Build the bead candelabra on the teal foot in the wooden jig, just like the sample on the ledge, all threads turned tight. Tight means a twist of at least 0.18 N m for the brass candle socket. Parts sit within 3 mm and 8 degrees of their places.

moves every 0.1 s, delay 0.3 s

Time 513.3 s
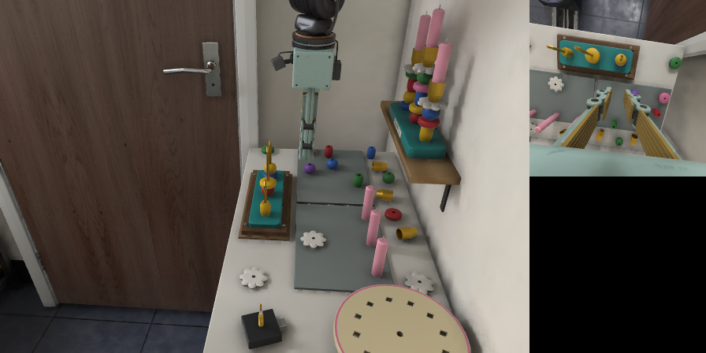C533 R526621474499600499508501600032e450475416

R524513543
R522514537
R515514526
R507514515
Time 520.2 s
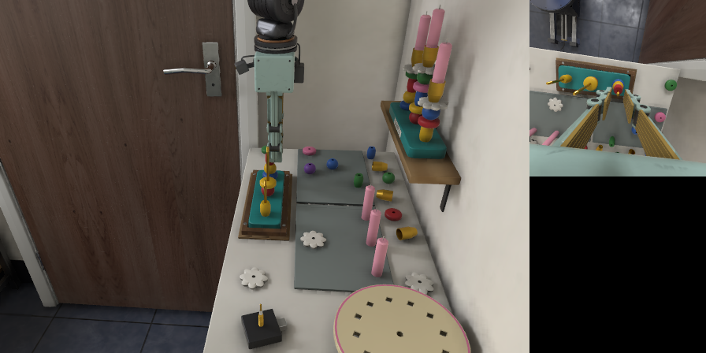C533 R508619469500600500508500600032e440458412

R546510526498503489500
R546513527498503488500
R547514529499503487500
R547514528500503487500
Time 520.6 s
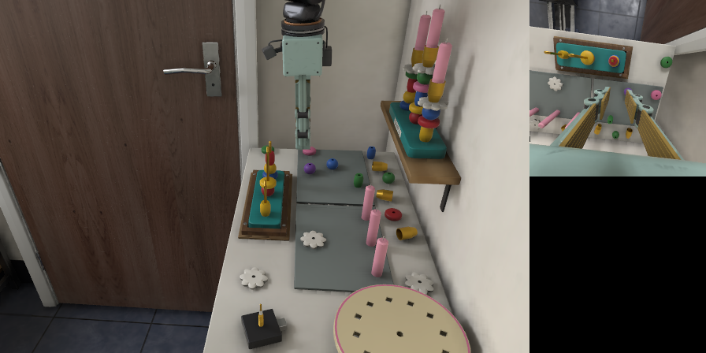C533 R529616478509600498511501599039e445468416

R547513529500503486500
R547513529499502486500
R547514529499502486500
R546515527499503486500
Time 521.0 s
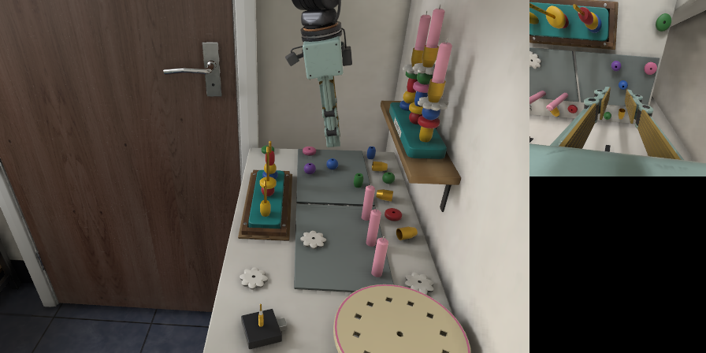C533 R546621488521598495515502599039e449487425

R541515525500502487500
R533515521500501488500
R521513513500501491500
R510511507
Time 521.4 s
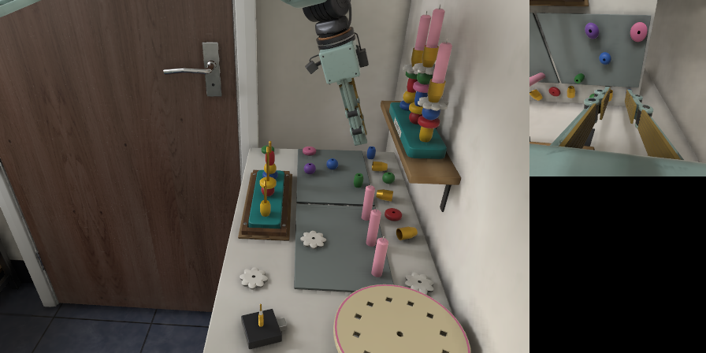C533 R567627501536593491520502598040e453512433

R504505502
hold
hold
hold
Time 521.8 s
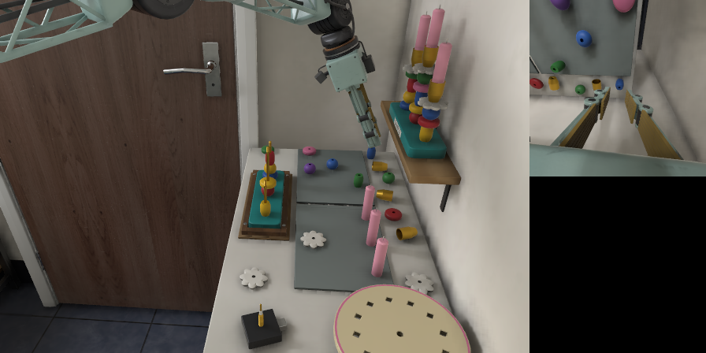C533 R572631504542590490521501598039e453523435

R501514500
R502526499
R502529499
R501518500
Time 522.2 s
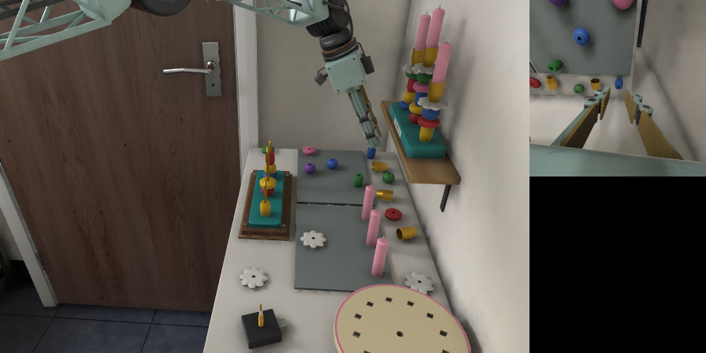C533 R572632504543590491521500598040e453523435

R501507501
hold
hold
R500500500500500500477
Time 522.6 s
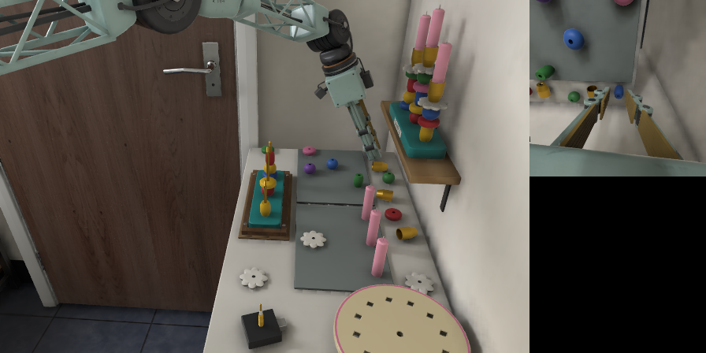C533 R573641504543590491521500598040e454529436

hold
hold
hold
hold
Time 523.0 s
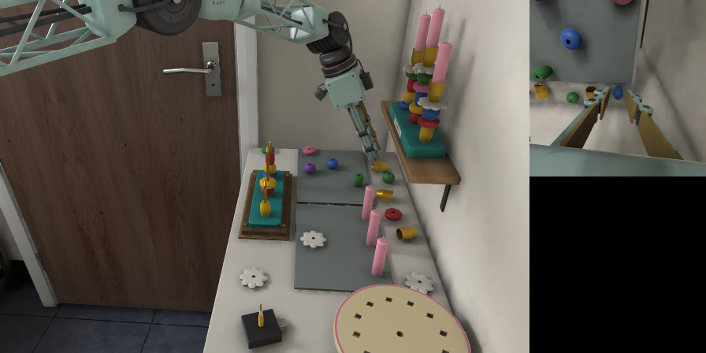C533 R573641504543590491521500598040e454529436

hold
hold
R500500500500500500492
hold
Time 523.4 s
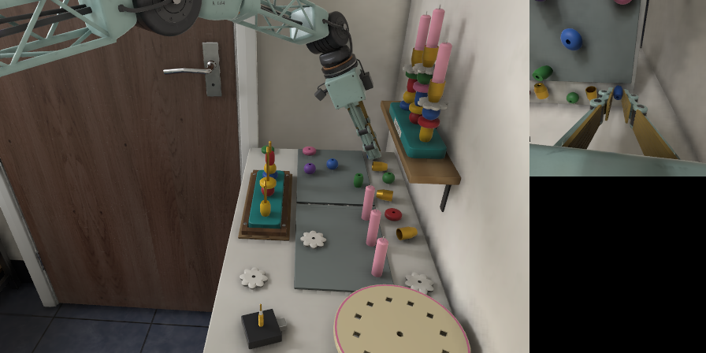C533 R573641504543590491521500598022e454529436

hold
R490489496
R480478492
R472471486
R469477479
R466480473
R462476471499501503500
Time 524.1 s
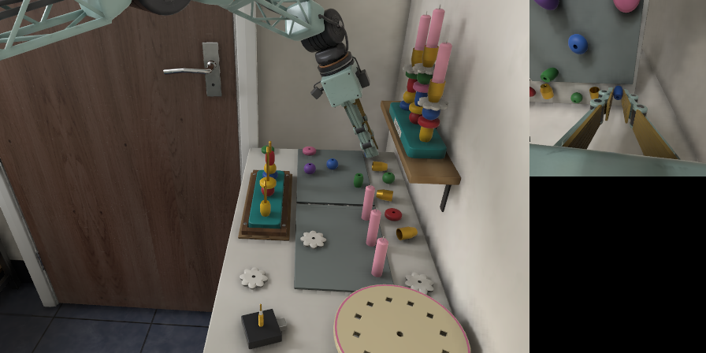C533 R568635502545589492520499598022e450509435

R460475469
R460475468
R460475467
R459476467
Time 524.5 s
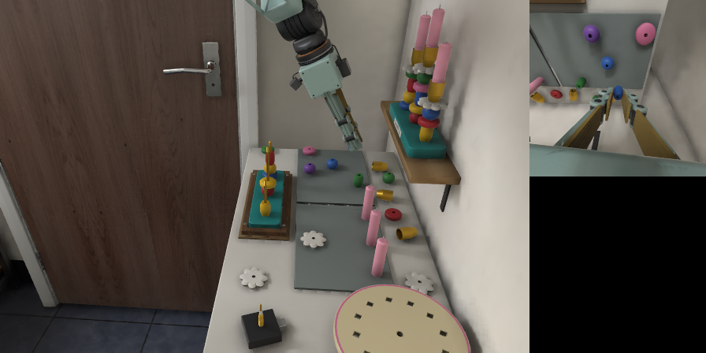C533 R550625489545589493519498598022e442481429

R459475468
R459475468
R459475467
R460476468
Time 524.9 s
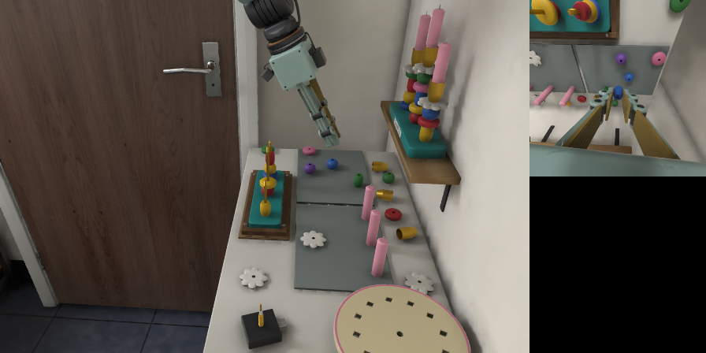C533 R535615477545589493520498598022e433458421

R460476468
R461476468
R464480471
R471488476
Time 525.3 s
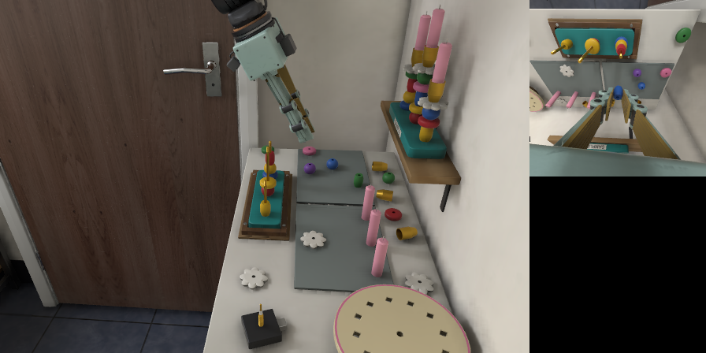C533 R517605464545589493519498598022e421440412

R481500484
R491508491
R498510498
hold
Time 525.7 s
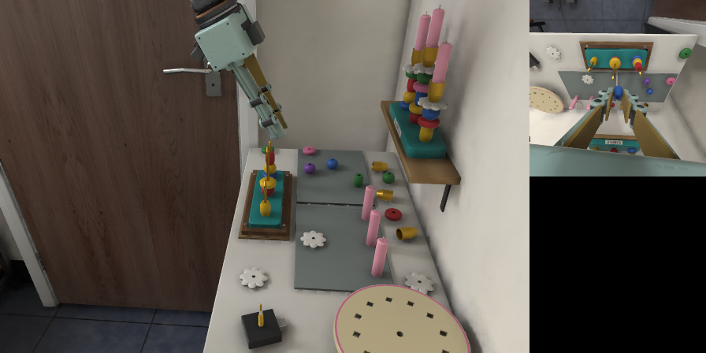C533 R502598452544589492520498598022e413429406

hold
hold
hold
hold
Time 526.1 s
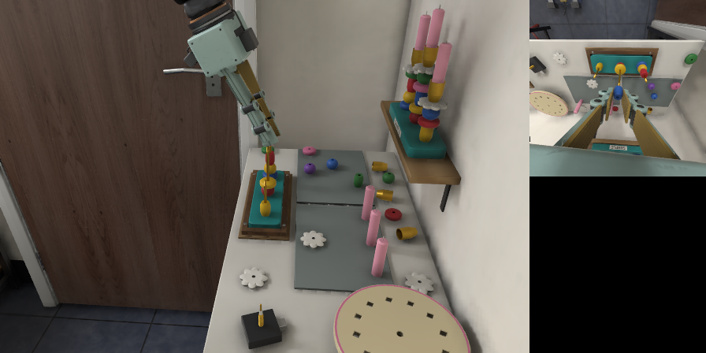C533 R501600451543590491521500598022e414431407

R500505500
R500512500
R501522500
R500529500
R500538500
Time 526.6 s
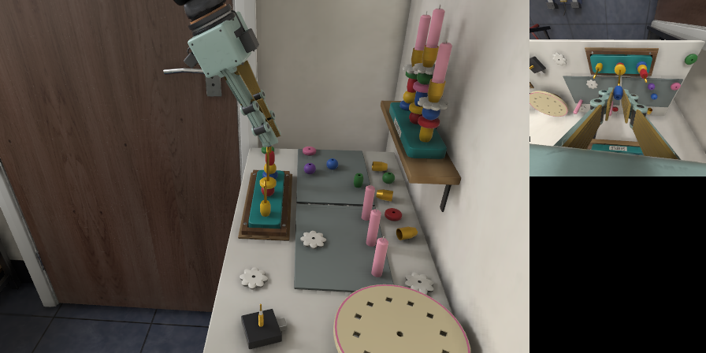C533 R501604451543590491521500598022e415432408

R500543500
R500536500
R500523500
R500510500
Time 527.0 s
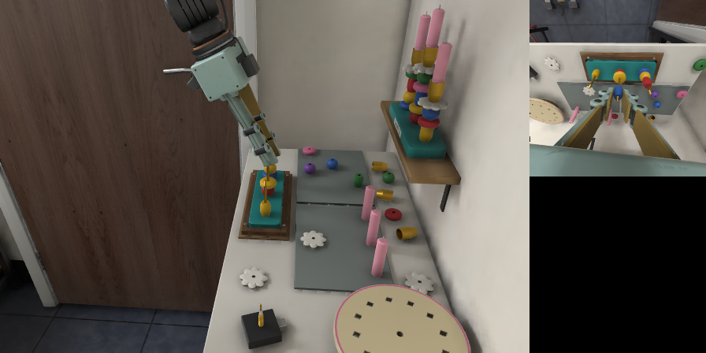C533 R501621451543590490521501598022e422442415

hold
hold
hold
R500501500500500500510
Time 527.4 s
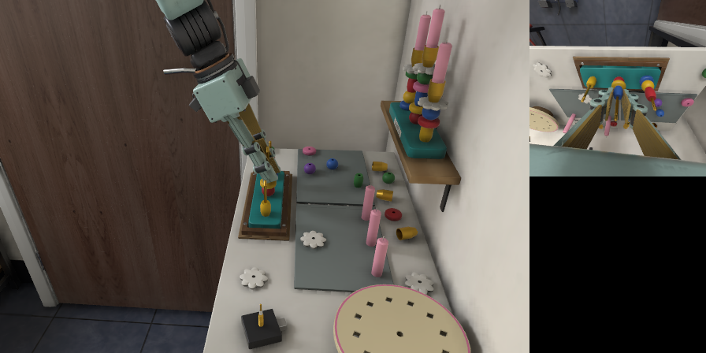C533 R501624451543590491521500598022e424446417

hold
hold
hold
hold
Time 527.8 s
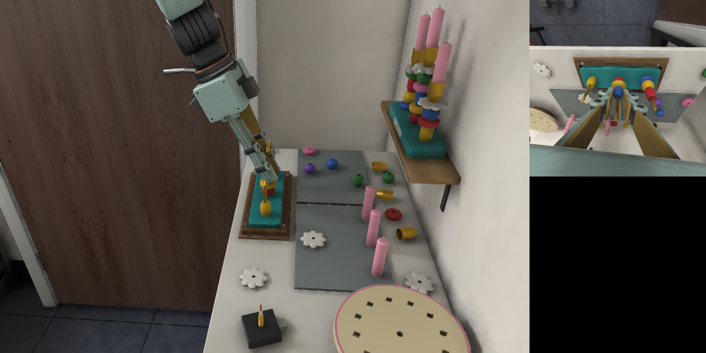C533 R501625451543590491521500598032e424446417

hold
R511489497
R522478495
R533472491500499500500
R540474489500497499523
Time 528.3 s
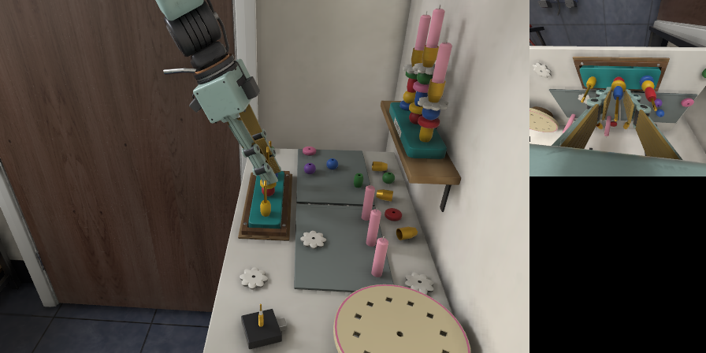C533 R504622450543590491521500598032e424445416

R546481485500492496500
R548488483501488492500
R545494483501486491500
R540496485500487492500
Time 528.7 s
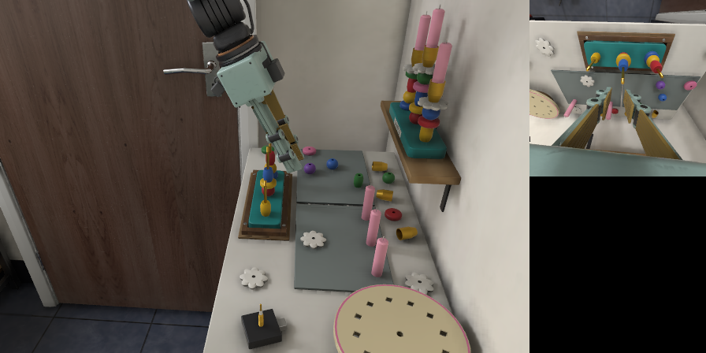C533 R521612445546588494513500599041e429441407

R537498487500489493500
R533500490500490493500
R530501490500491493500
R529502492501491494500
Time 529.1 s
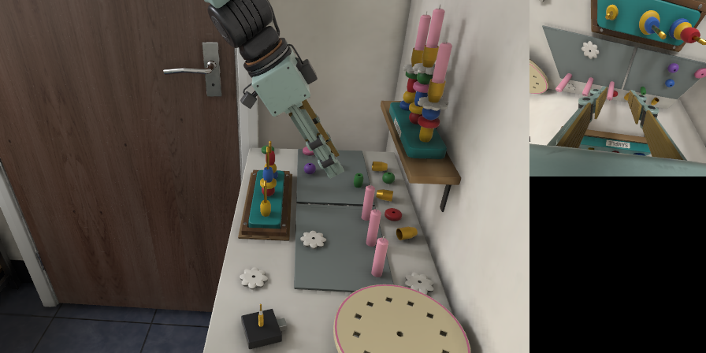C533 R537611439554584502497499600055e436442398

R533510494501493495500
R537521496500495496500
R537534502500497498500
R535539505
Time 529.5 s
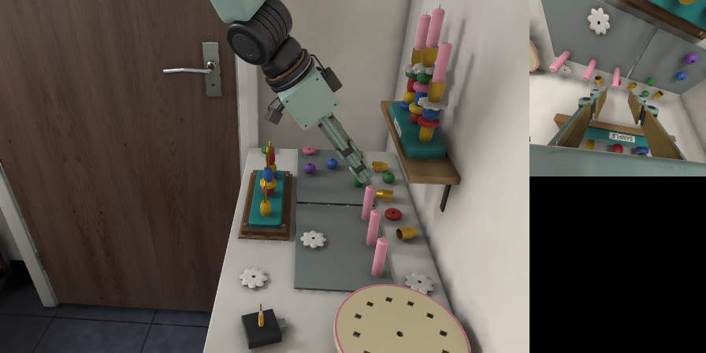C533 R550613435559580510485500599055e444447393

R532540506
R528537506
R519525505
R511513505
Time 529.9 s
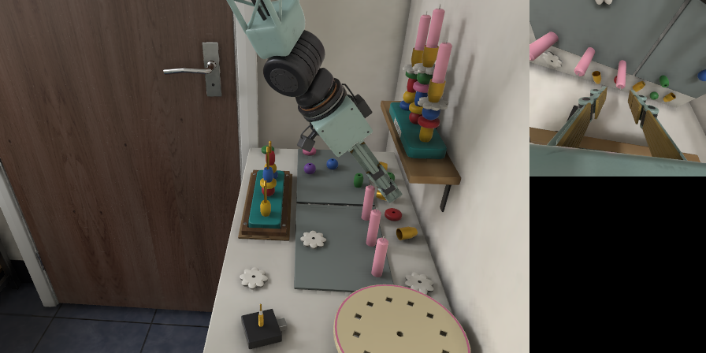C533 R565628436559580511482500598055e457463394

R504504503
hold
hold
hold
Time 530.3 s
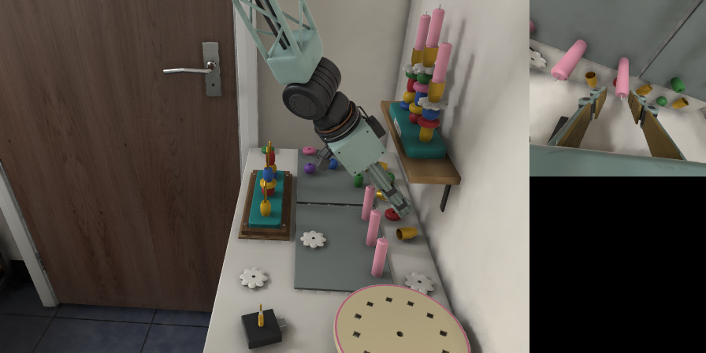C533 R571636437560579511482500598055e461471396

hold
hold
R500500501
hold
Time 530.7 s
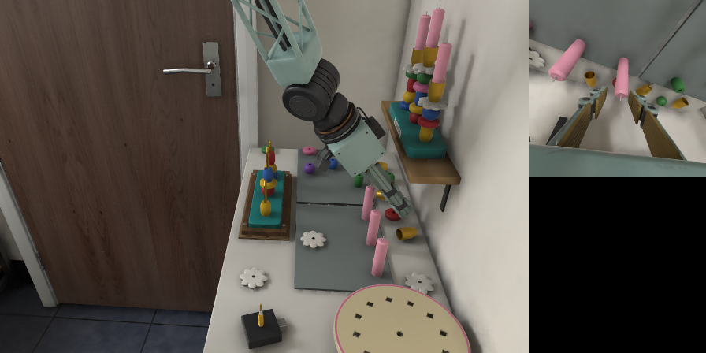C533 R571636438560579511482500598055e461472396

hold
hold
R500508500
R500516500
R501516500
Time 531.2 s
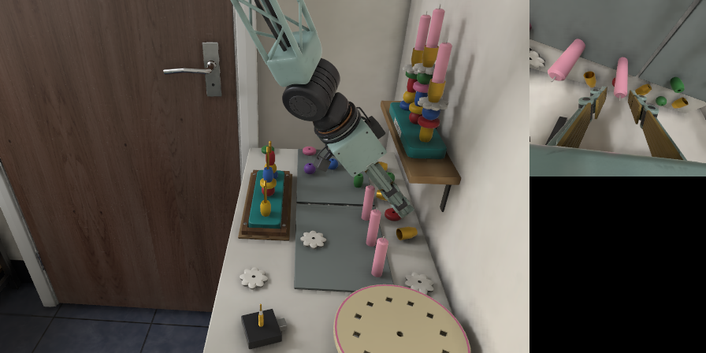C533 R571636438560579511482500598055e461472396

R501508500
R500502500
hold
hold
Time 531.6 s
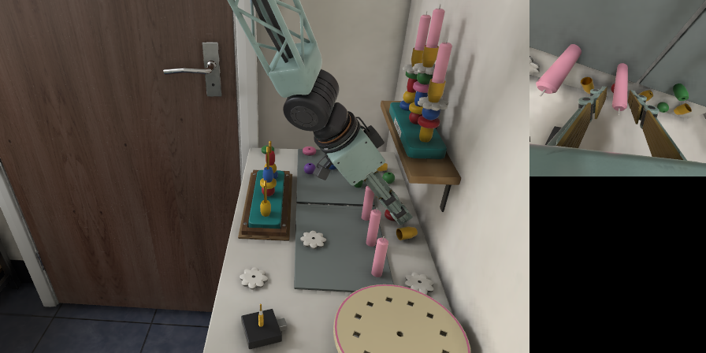C533 R571641438560579511482500598055e463476397

R500500500500500500477
hold
hold
hold
hold
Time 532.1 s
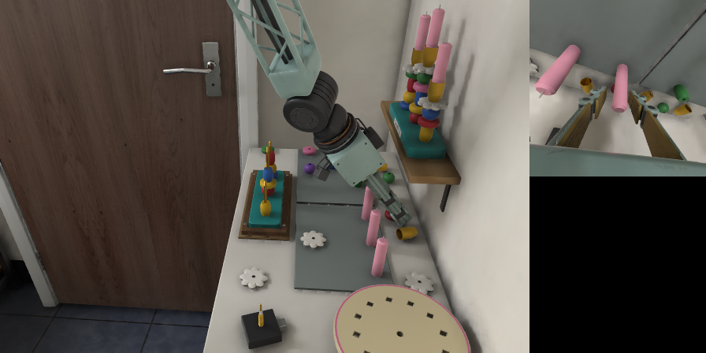C533 R571641438560579511482500598055e463476397

hold
hold
R500500500500500500494
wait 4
R499486501
R496471502
R488461505500503500500
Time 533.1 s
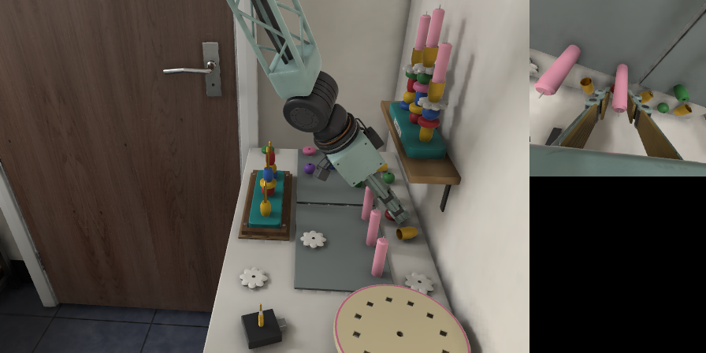C533 R571641438560579511482500598037e463476397

R482461508500506500500
R475462512499508500500
R470462512499509501500
R463468510499509501500
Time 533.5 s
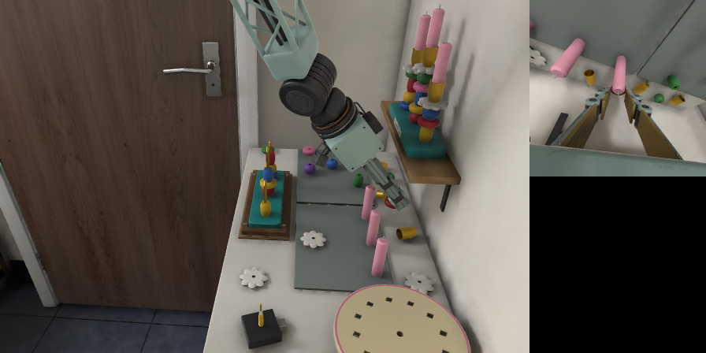C533 R568629440561578511484499599037e456464397

R458475505499510501500
R457482500499510501500
R458488496498510501500
R456494492499510501500
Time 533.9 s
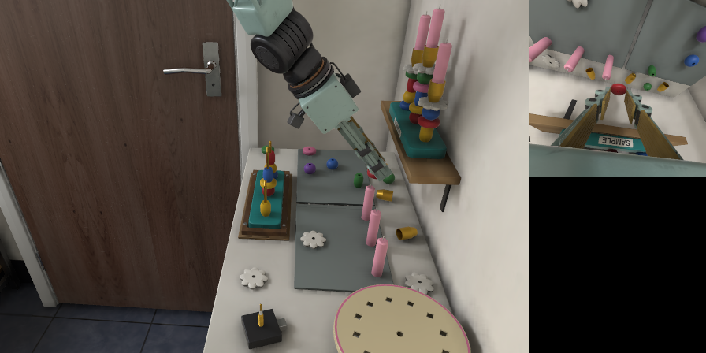C533 R555614444562578503496499600037e442451402

R453497490499510501500
R450498488499510501500
R448499487498510502500
R447500487498510502500
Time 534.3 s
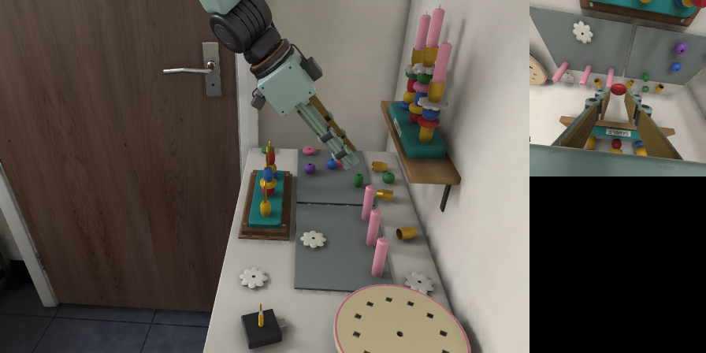C533 R536609442562578495510498599037e431443406

R449500487498510502500
R453501487498510502500
R460503489499510502500
R472507492
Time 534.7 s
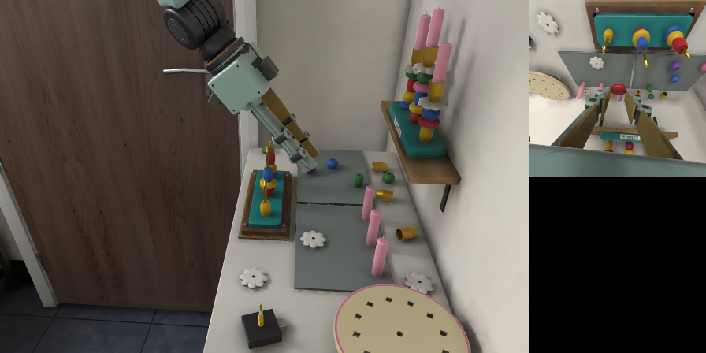C533 R514608437561578487523498597037e421437409

R483510496499503501500
R492508497
hold
R500500500
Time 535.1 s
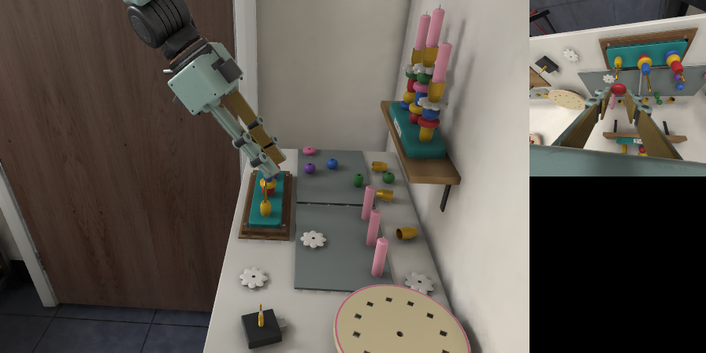C533 R500609433559578481532499595037e416436413

hold
hold
hold
R500505500
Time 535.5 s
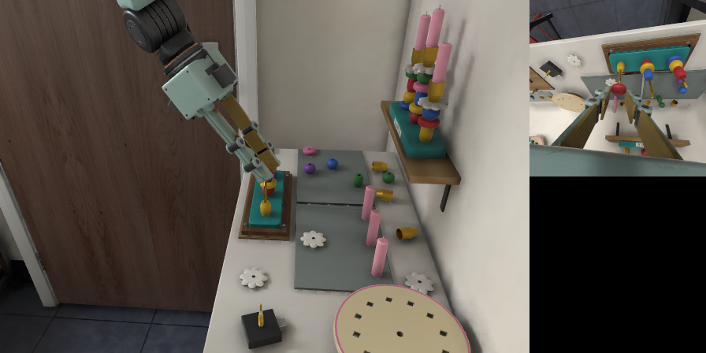C533 R498610432558579480533500594037e416436413

R499513500
R500524501
R500533500
R500532500
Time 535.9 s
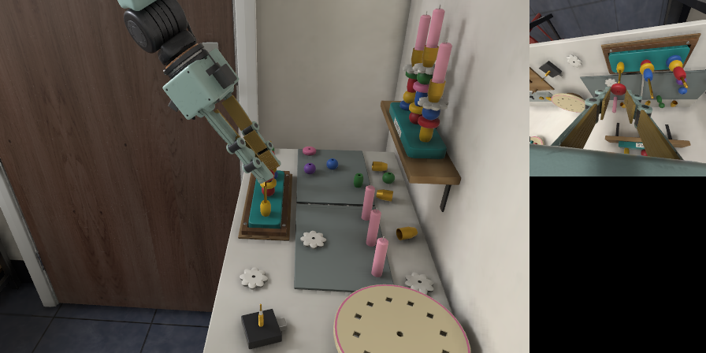C533 R498612432558579480533500594037e417438414

R499525500
R499512500
hold
hold
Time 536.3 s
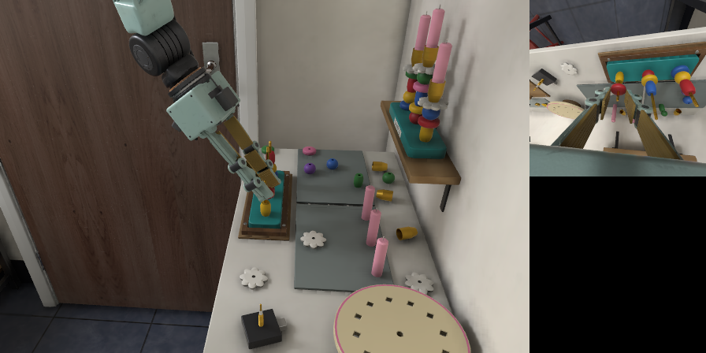C533 R499624432558578479533500594037e422448421

hold
R500500500500500500512
hold
hold
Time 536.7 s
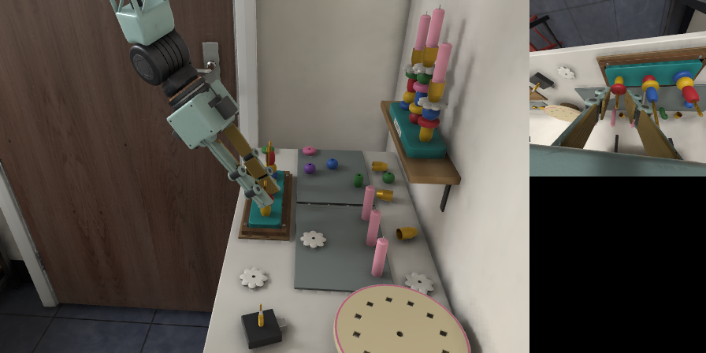C533 R498626432558579480533500594037e423448421

hold
hold
hold
hold
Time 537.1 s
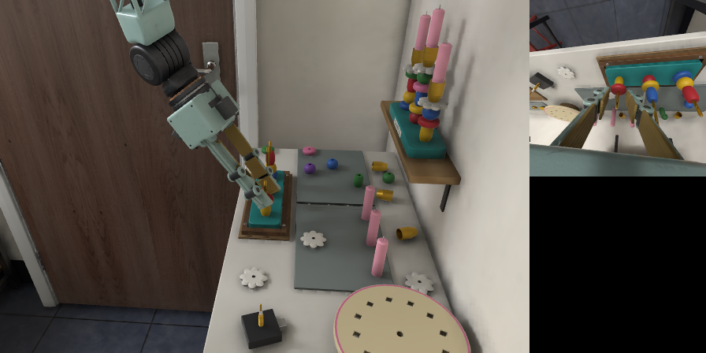C533 R498626432558579480533500594049e423448421

hold
R510489497
R521479494
R529475497500500502500
R531480505501499504500
R528489516501498506500
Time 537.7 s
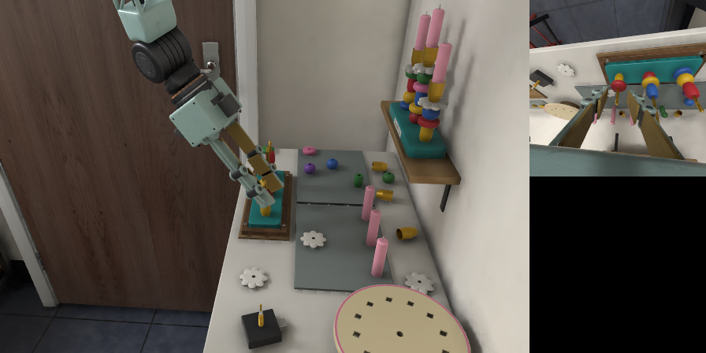C533 R503622431559579480533500594049e423445417

R524498523502497508500
R521505529502496510500
R520506530503495510500
R519507532504495509500
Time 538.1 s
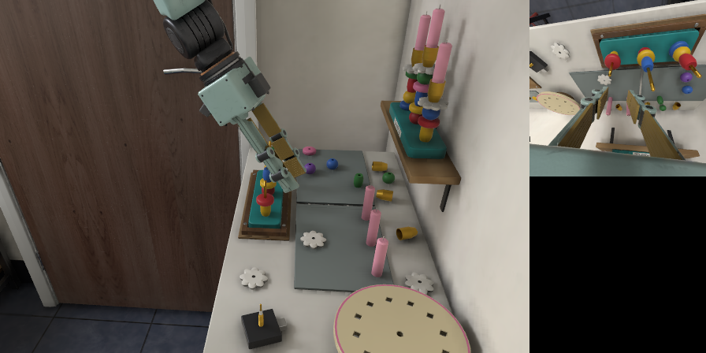C533 R515617439549585482530502595049e427444412

R519509533504495509500
R520508533503495510500
R520509533504495510500
R521511536504495511500
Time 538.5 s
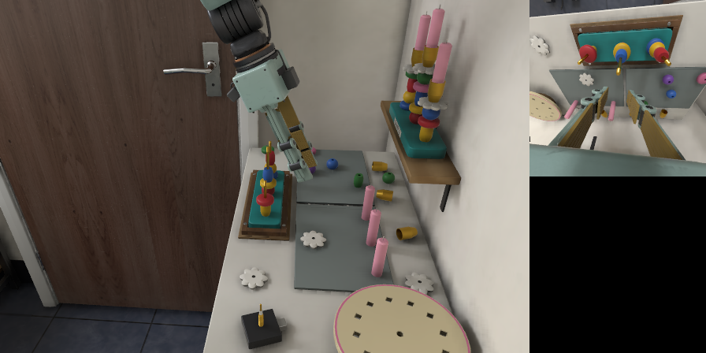C533 R522620451538591487525503597049e434451412

R523512540504494512500
R524513543505494512500
R523512541505494512500
R522512538505495511500
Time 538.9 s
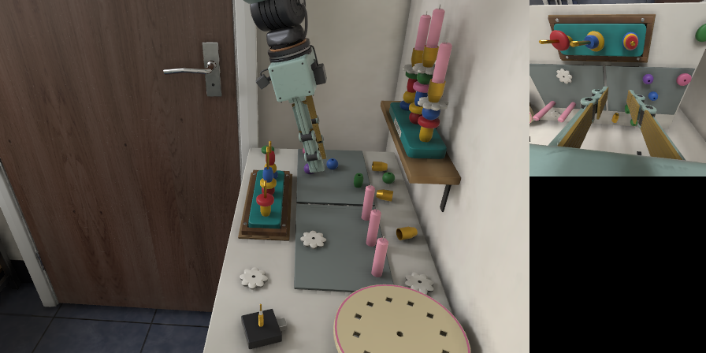C533 R531624467522597492518504598049e443465416

R520514534505495510500
R516515529504496509500
R510514518503497505500
R505513508
